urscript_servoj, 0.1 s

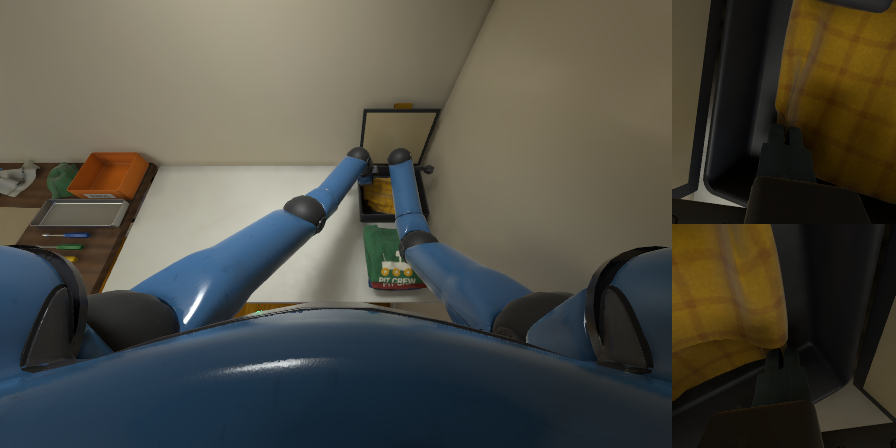R joints -1 30 63 -26 -74 -82, 688 -298 49, 33 -41 -85, 93 0 36, 2. L joints -28 49 30 8 -53 -68, 686 -139 48, 34 -31 -89, -94 0 -35, 2. Torso joints 670. Base. Head 0 63. Camera 94 0 796, 45 0 -89, 0 -100 0
servoj([-0.0163, 0.5299, 1.0926, -0.4475, -1.2897, -1.4246]) # right
rq_move(249) # right
servoj([-0.4954, 0.8585, 0.5167, 0.1384, -0.9178, -1.1892]) # left
rq_move(248) # left
set_torso([0.670])
set_base([0.000, 0.000, 0.0000])
set_head([0.0025, 1.0982])

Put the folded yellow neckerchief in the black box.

servoj([-0.0162, 0.5371, 1.0784, -0.4484, -1.2840, -1.4217]) # right
rq_move(222) # right
servoj([-0.4940, 0.8722, 0.4913, 0.1406, -0.9066, -1.1932]) # left
rq_move(221) # left
set_base([0.000, 0.000, 0.0002])
